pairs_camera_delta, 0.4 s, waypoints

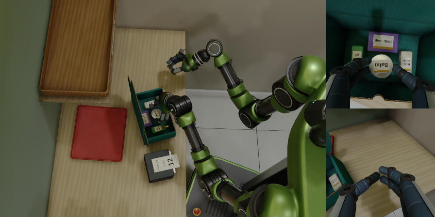R 35 -208 1693, -73 -1 68, 35 -86 36, 0, tips 0 -10 143, 12 5 147, -12 5 147. L -26 23 1668, -34 43 84, -30 -89 34, 42, tips 0 32 145, 12 -27 146, -12 -27 146. Base. Camera 2468, 6 -36 -93

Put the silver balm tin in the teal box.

R: position x=+0 y=+1 z=-1 rotation rx=-0.2 ry=+0.0 rz=+0.1 grip=+1 thumb thumb_x=+0 thumb_y=+21 thumb_z=-12 index index_x=+0 index_y=-19 index_z=-11 middle middle_x=+0 middle_y=-19 middle_z=-11 | L: position x=-3 y=+9 z=+28 rotation rx=+0.4 ry=-0.1 rz=-0.3 grip=-15 thumb thumb_x=+0 thumb_y=-13 thumb_z=-3 index index_x=+0 index_y=+10 index_z=-2 middle middle_x=+0 middle_y=+11 middle_z=-3 | base forward=+0 left=+0 turn_left=+0.0
